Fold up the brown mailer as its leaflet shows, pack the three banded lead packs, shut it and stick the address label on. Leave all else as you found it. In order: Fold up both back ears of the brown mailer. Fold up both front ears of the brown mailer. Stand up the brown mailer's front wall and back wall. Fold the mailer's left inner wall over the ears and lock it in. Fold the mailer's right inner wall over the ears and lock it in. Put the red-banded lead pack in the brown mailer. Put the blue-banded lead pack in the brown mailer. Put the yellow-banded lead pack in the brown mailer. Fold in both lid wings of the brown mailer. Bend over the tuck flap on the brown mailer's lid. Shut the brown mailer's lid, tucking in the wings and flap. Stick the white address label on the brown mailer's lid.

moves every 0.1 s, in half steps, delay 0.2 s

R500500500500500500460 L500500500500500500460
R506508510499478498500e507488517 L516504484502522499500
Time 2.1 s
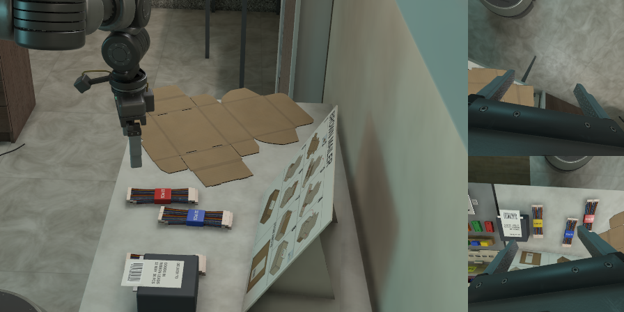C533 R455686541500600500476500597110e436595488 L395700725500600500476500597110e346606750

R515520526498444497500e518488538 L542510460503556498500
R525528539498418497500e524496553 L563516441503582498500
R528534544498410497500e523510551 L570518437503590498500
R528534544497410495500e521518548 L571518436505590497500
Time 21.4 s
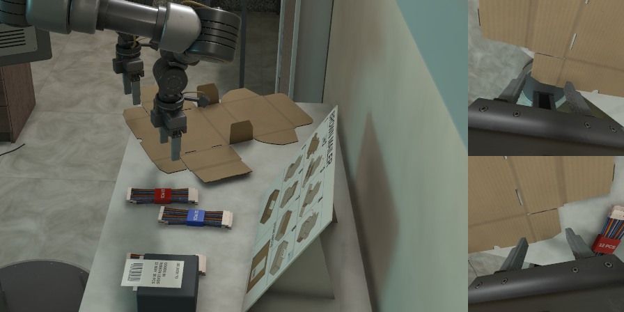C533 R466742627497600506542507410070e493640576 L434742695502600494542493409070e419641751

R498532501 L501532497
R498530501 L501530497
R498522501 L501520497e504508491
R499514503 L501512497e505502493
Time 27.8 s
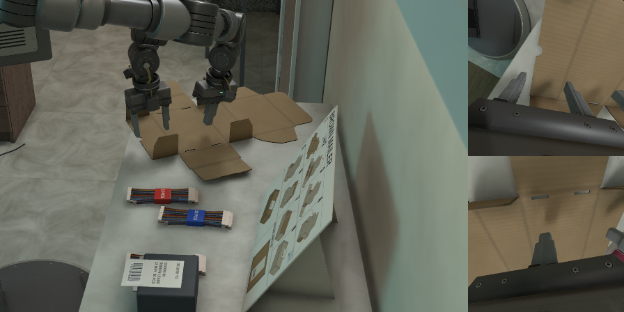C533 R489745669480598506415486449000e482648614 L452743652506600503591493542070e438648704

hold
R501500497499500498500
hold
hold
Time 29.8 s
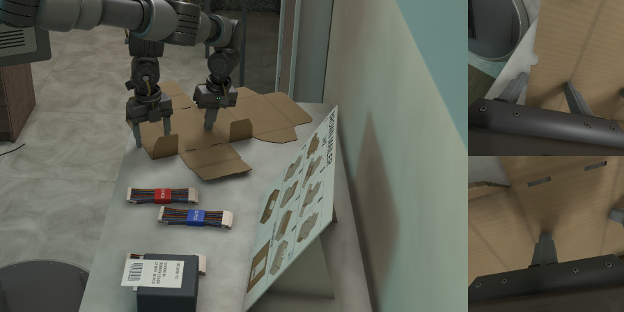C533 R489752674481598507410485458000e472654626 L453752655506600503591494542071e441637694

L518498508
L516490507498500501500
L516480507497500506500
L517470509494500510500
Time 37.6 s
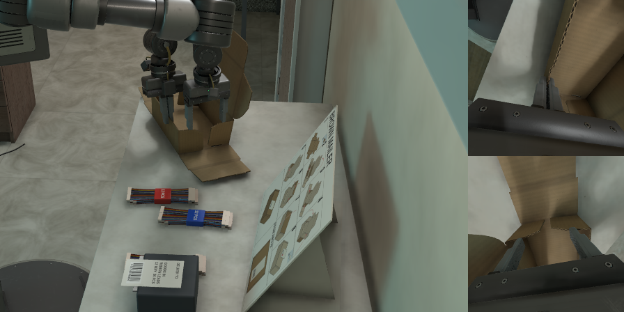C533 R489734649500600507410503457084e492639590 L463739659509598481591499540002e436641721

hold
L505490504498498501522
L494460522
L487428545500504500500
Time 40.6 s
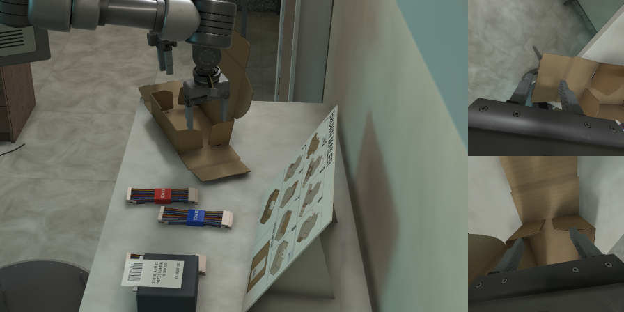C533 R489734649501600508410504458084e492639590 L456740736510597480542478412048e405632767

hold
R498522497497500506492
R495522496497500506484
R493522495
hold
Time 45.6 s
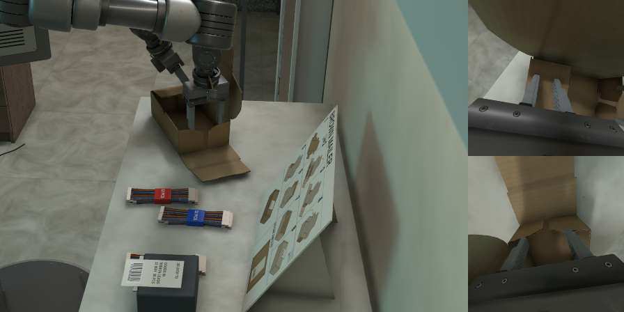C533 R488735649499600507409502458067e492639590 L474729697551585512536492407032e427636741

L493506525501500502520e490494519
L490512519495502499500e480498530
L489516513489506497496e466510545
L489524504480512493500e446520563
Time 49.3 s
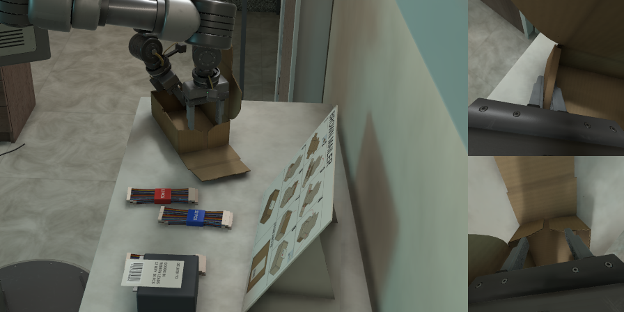C533 R488735649498600507409501458067e492640590 L472747703546586520540500408010e424651739

L505534504503500494510
L505532504502500492504
hold
hold
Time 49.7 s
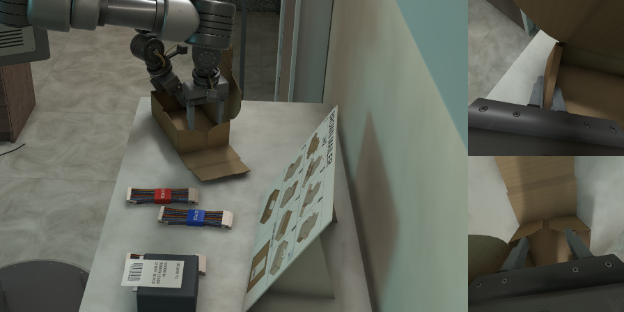C533 R488735649498600507409502458067e492640590 L471748702544588519540500408010e424651739

L507526505
L508516507
L508504507506500487486
L507504505
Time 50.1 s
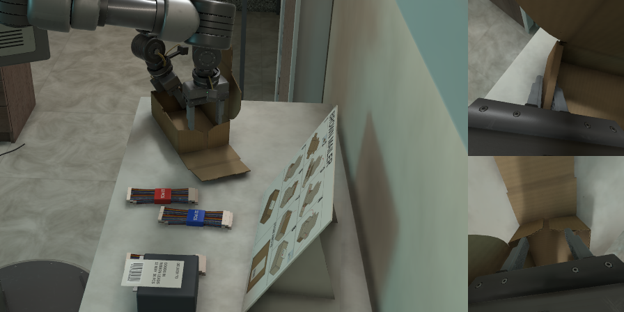C533 R488735649498600507409501458067e492640590 L471749702542589518540500408014e424651740

L509504504
hold
hold
hold
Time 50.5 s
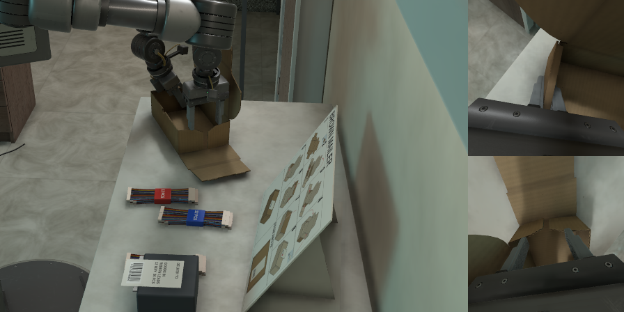C533 R488735649498600507409501458067e492640590 L471748702543589518540500408009e424651740

R501490478502492499481
R504466459503484498500
R511462447506466494500
R516474452509452492500
R519488452510442490500e506478427
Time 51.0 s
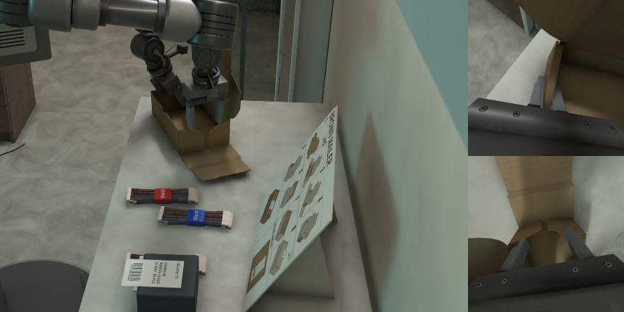C533 R488732645499600508412502453067e493638585 L471748703544588519540500408009e424651740

R524492454512440489500e503480422
R528500452512440489500e500482424
R530508455512440489500
R532512459508440491500
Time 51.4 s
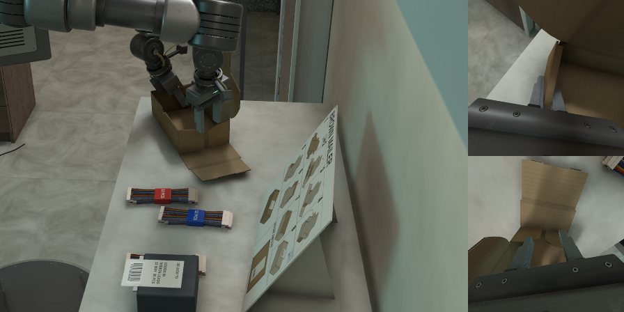C533 R491728635502599515435512425048e495633571 L471748703544588519540500408009e424651740

R531518466505438493500
R531524470501438495500
R535530473501438495500
R538534474502438496500
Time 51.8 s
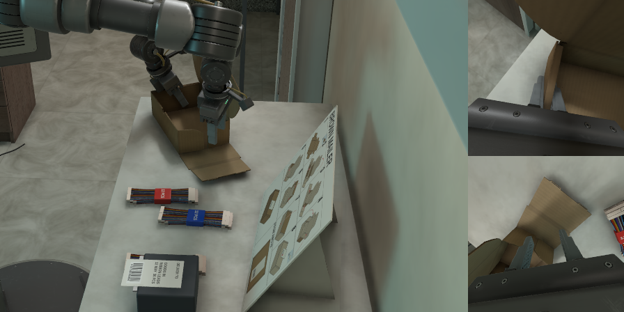C533 R497730627501598521471520407048e494632559 L471748703545587519539500408009e424651740

R537534476502438496500
R537536476502438496500
R535534477501442495500e502502520
R526524485502462496500
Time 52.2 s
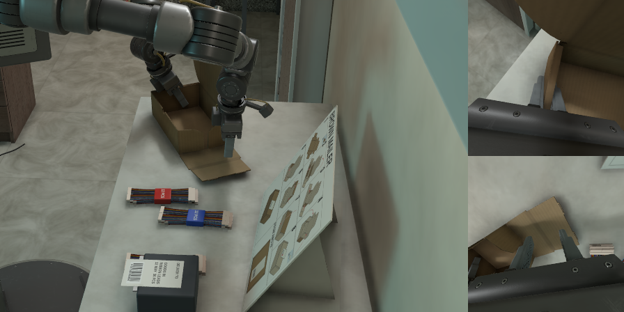C533 R503736621494597522512522403048e493633558 L471748703544588519539500408009e424651740

hold
hold
hold
hold
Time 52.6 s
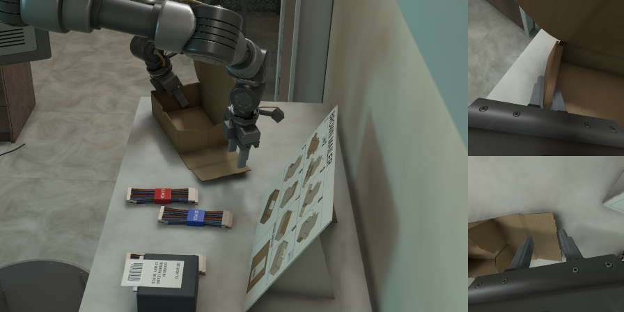C533 R508740618491597521539523411048e494633560 L471748703544588519539500408009e424651740

hold
hold
R501500502
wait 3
R500526500504500502500
R500548500509500504500
R499558498512502505500
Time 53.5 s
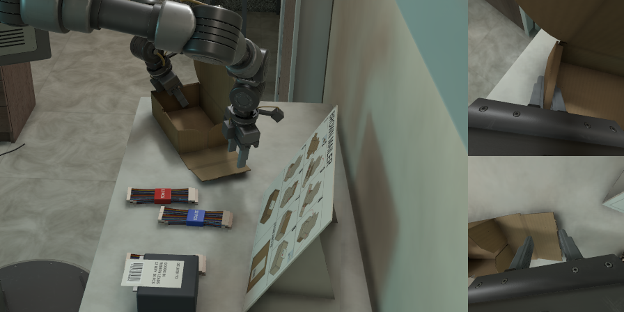C533 R508740618491597521539523411048e494633560 L471748703544588519539500408009e424651740

R501546502512502505500
R495526515512500505500
R490504527513500506500
R488478532516500507500
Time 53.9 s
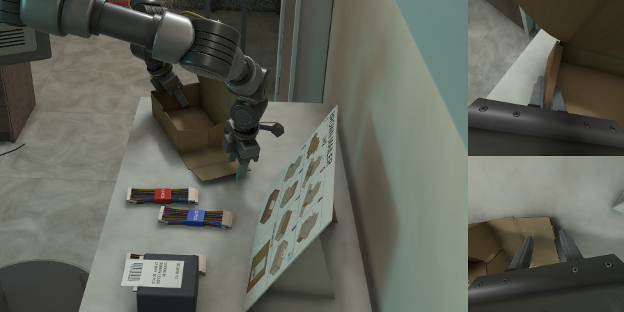C533 R508749618488595527537530412048e492641559 L471748703544588519539500408009e424651740

R489458529518500508500
R485434539518500508500
R482420545516500504500
R476416555513500490500
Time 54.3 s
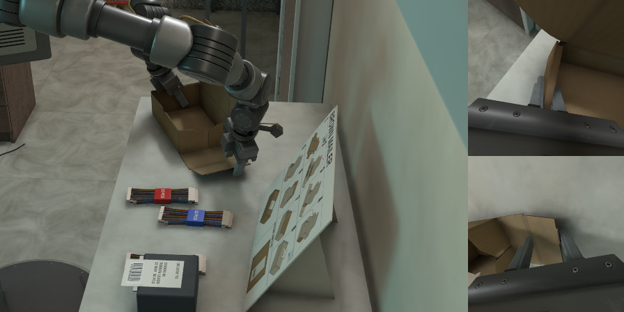C533 R506746623484592537536540416048e491641557 L471748703544588519540500408009e424651740

R472420564509500476500e504454484
R467428575506500466500 Le503504494
R465440583502502464500
R460458590500504463500
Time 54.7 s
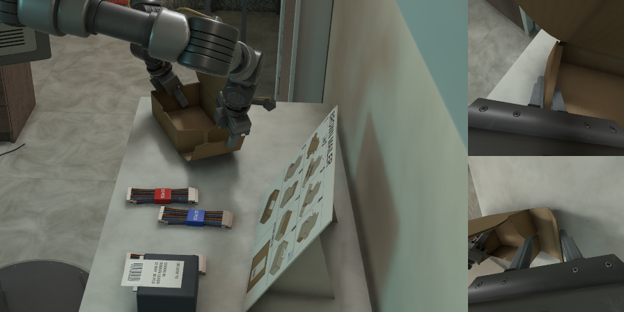C533 R501730633490589545538545419048e492634552 L471748703544588519539500408009e424651740

R458476591499504462500
R461494589501504462500
R467508579505504465500
R474520559508502474500
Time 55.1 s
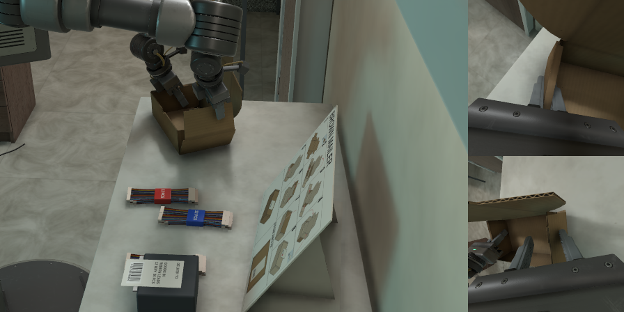C533 R494721649514588545547534419048e494630564 L471748703544588519540500408009e424650739

R482524541512498484500e493540527
R491528524513494495500e494536494
R496528514513494502500 L505508501
R499520505508496502500
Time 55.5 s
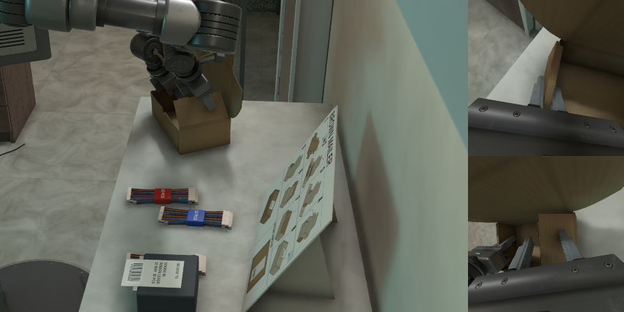C533 R488723662530582549552528420048e494637577 L471748703544588519540500408009e425650739

hold
R502504499501498502500
hold
hold
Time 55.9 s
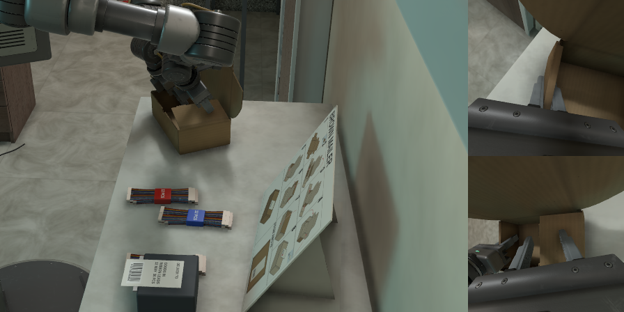C533 R487726664529579554554533423048e493641574 L471748703544588519540500408009e424650739

hold
R511510487501500502478
R518514476501500502460
R522516471497502499500
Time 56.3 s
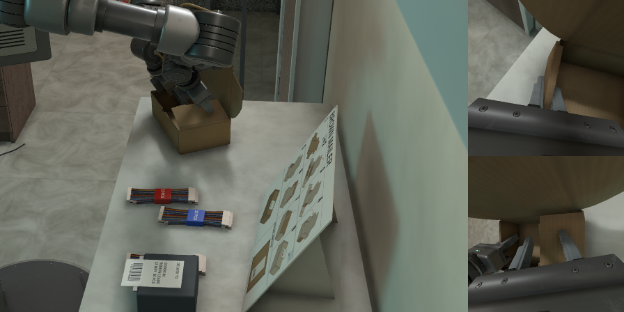C533 R487726664528579555555534423048e493641574 L471748703544588519540500408009e424650739

R519516477491506496500
R511514487480512493500
R505512497472518491500
R504506502468520488500
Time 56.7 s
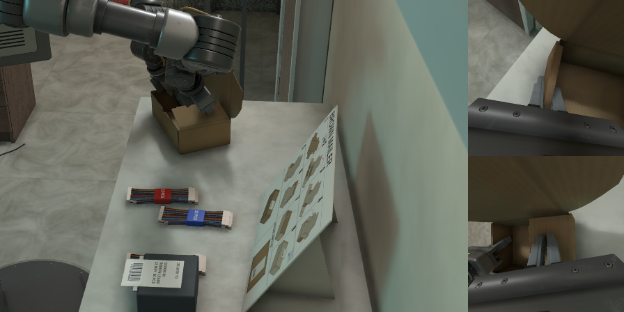C533 R490728659531580552553530421006e493642570 L471748703544588519540500408009e424650740

R505504501471518489521
R509502492478514490500
R514502480484510493540
R515502473491506496538
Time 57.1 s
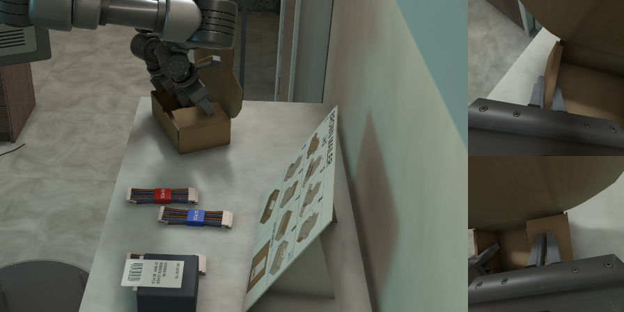C533 R491729659542585532545511411006e493639588 L471748703544588519540500408009e425650739

R515502473495504499540
R514504476497502499531
R512506477498500501528
R507510480504498502500
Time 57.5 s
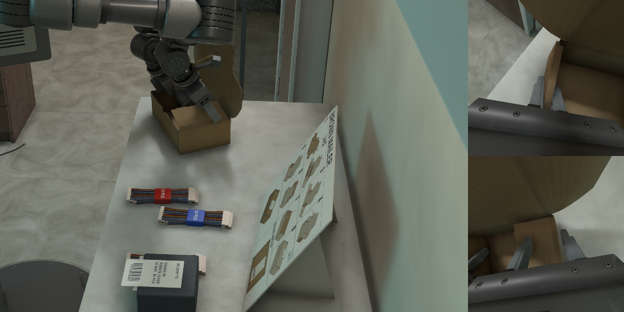C533 R493729654545585526542505409060e492638591 L471748703544588519540500408009e425650739

R500516484510494506497
R496524489519488510500e503518417
R495526499525482511485
R492526509524482509500
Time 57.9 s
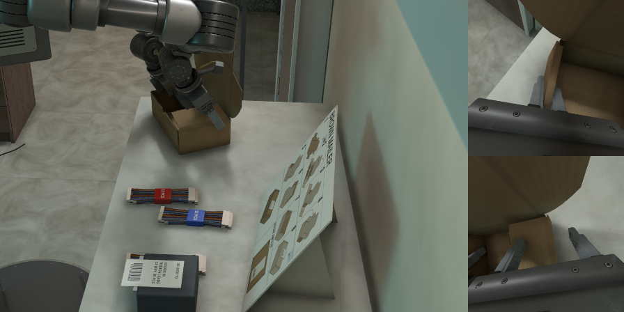C533 R494731651543585530544510411081e493639584 L471748703544588519540500408009e425650739

R492524518517488506488
R492526523
R494530522498500501491
R499536514484508496500
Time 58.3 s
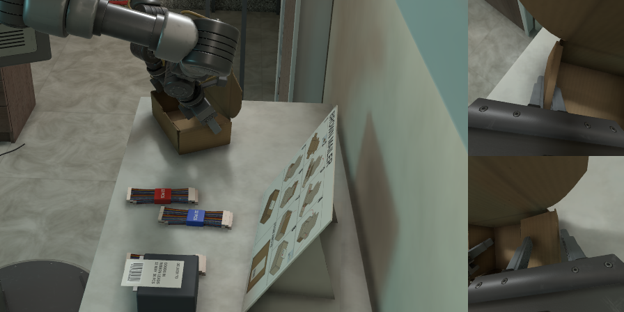C533 R492735653535582546551525417054e492644570 L471748703545587519539500408009e424650740

R503540510473516490492
R506538503470520487500
R504534502472518488490
R505524497482512492500
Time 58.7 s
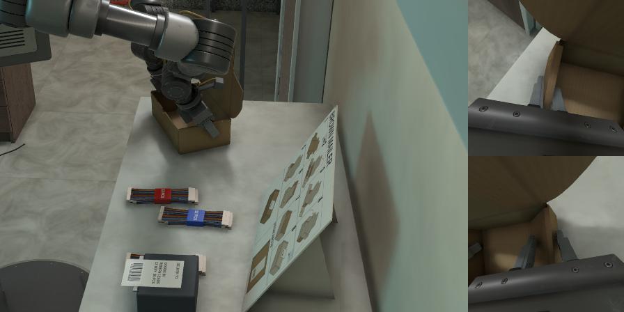C533 R492742654541585534545513412038e491648580 L471748703543588519540500408009e424650739

R504510495491506496490
R507502492497502499490
R507498492498502501490
R508496491498500501490
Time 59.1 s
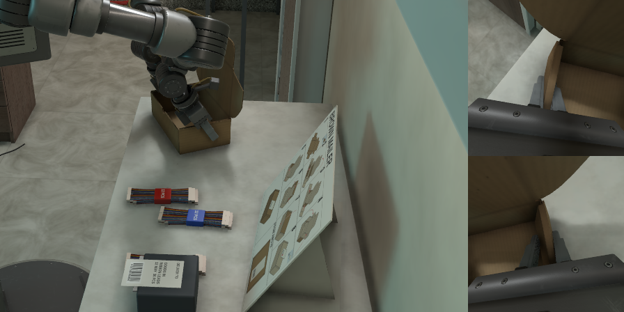C533 R493745653548585521539501408025e488651592 L471748703543588519540500408009e425650739

R508496491497500499490
R508494493496500498490
R505494497496502498492
R504496500497500499494
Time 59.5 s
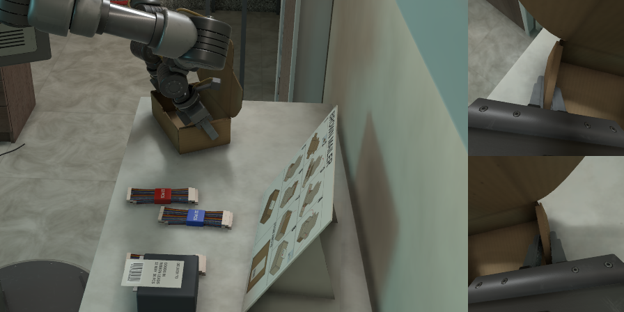C533 R493744652547586522539502408014e489650590 L471748703544588519540500408009e424650740

R504498502498500501495
R503500501498500501495
R501500502
hold
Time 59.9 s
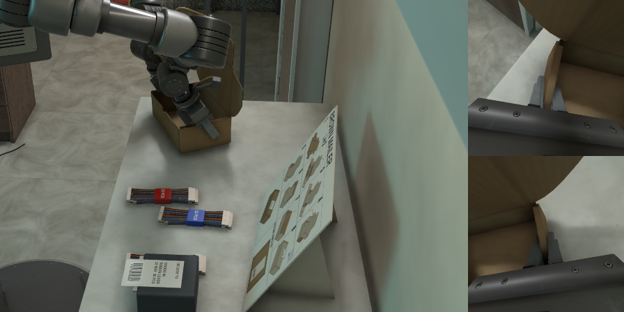C533 R494743651548586520539500408009e489650590 L471748703545588519540499408009e424650740

R501502502501500502509
R501506502
R501510502
R500516500
R500520500
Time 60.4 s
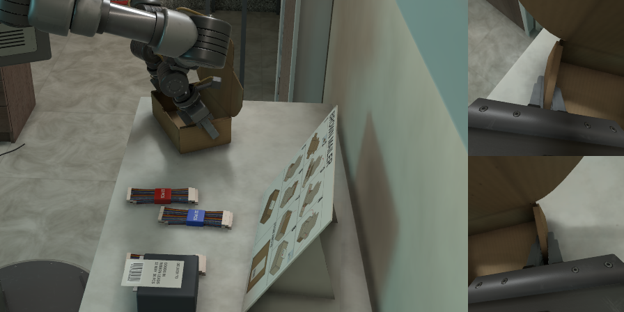C533 R494743651548586520539500408009e489650590 L471748703544587519540500409009e424650740

R498524501
R498526501
R498528501
R498528501
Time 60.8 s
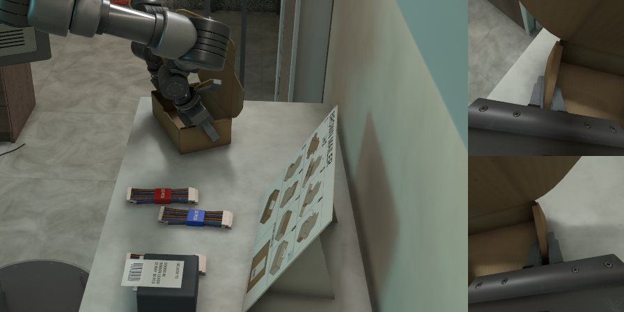C533 R494745652548586520539500408010e489651590 L471748703544588519540500409009e425650739

R500528500
R500530500
R501532502
R503532501503500494522
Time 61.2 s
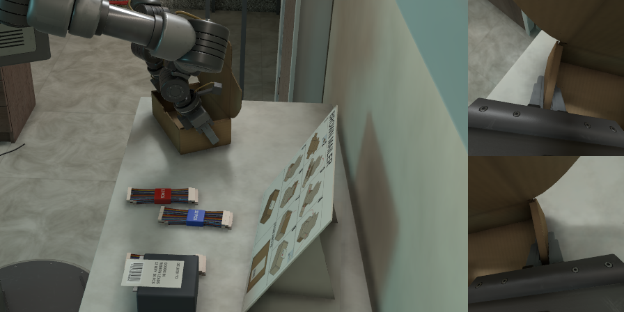C533 R494747651546587519539500408010e488652590 L471748703544588519541500409009e425650739

hold
R503530501
hold
hold
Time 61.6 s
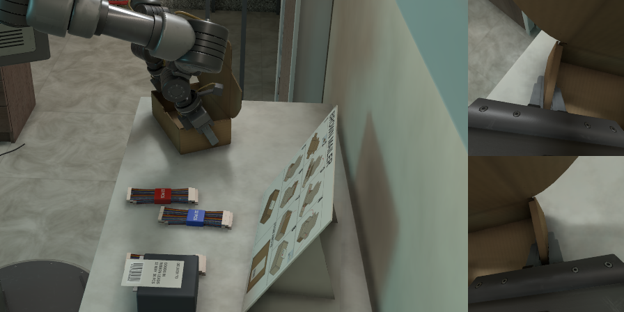C533 R494748651544588519539500408010e488653590 L471748703543588519541500409009e425650739

hold
hold
hold
hold
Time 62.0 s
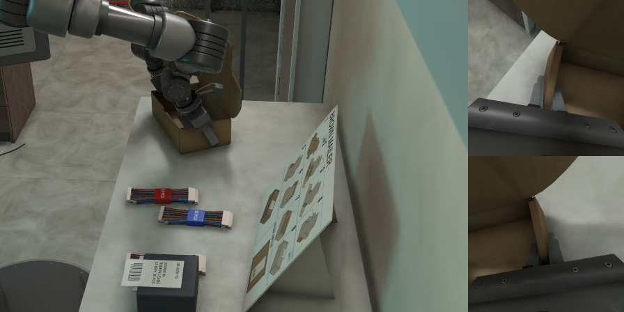C533 R494748651544588519539500408016e488653590 L471748703544588519541500409009e425650739

hold
R506520503
R506504503
R497476499502502492500e503488505
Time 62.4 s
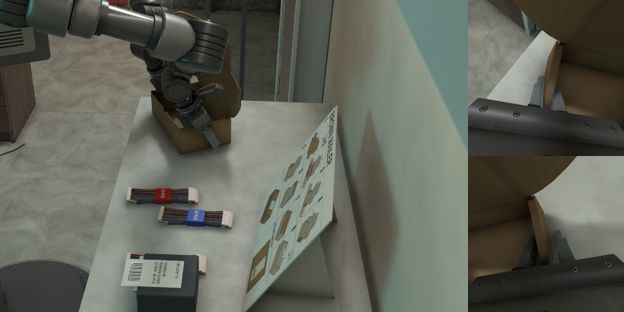C533 R493748651543588519539501408032e488653590 L471748703544588520541500409009e425650739

R479436491500502500500e511460507
R465404476495500512534e519438493 L505508501502500492523
R469398453491498521500e527426463
R482418425490498531500e526430425
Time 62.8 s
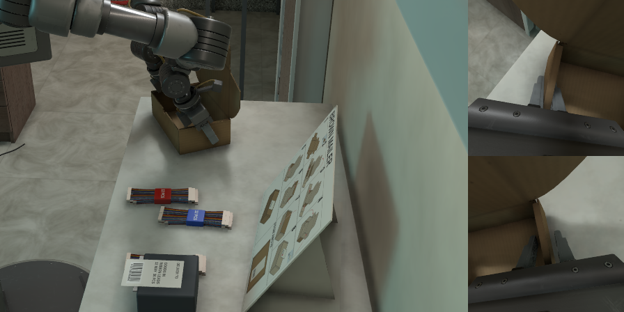C533 R492743651543588519539501408032e489649591 L471748703544588519540500408009e424650739

R498446400491498540500e522442381
R493474384493504541500e509464368 L503502501503502494500
R476496382495516531500 L506488503
R455512383492528523500 L498464501502502499500
